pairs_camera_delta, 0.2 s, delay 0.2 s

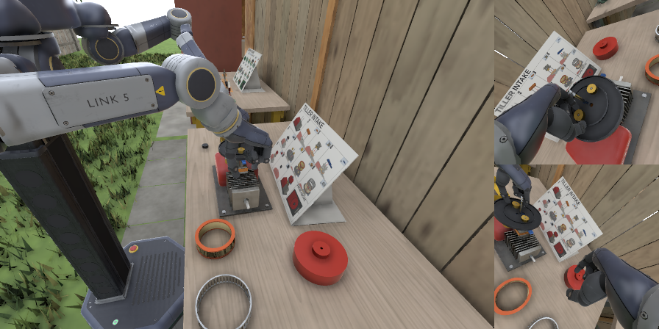R -3 8 496, -2 83 56, 80 -33 51, 22, tips 14 21 125, 16 72 125, 7 43 74, -10 41 66, -22 39 60. L -38 -96 830, -2 83 56, -92 -23 32, 14, tips 16 -27 123, 15 -68 125, 7 -44 69, -9 -40 61, -21 -40 55. Base. Camera 606, 1 -83 -56

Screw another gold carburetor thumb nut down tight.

R: position x=+0 y=+0 z=+0 grip=+1 thumb thumb_x=-1 thumb_y=+0 thumb_z=+0 index index_x=+0 index_y=+0 index_z=+0 middle middle_x=+0 middle_y=+0 middle_z=+0 ring ring_x=+0 ring_y=+0 ring_z=+0 little little_x=+0 little_y=+0 little_z=+0 | L: position x=+2 y=-1 z=+0 rotation rx=+0.3 ry=-37.8 rz=-25.8 grip=+2 thumb thumb_x=-1 thumb_y=+2 thumb_z=+1 index index_x=+0 index_y=-1 index_z=+0 middle middle_x=-1 middle_y=+0 middle_z=+3 ring ring_x=+0 ring_y=+0 ring_z=+3 little little_x=+0 little_y=+0 little_z=+4 | base forward=+0 left=+0 turn_left=+0.0
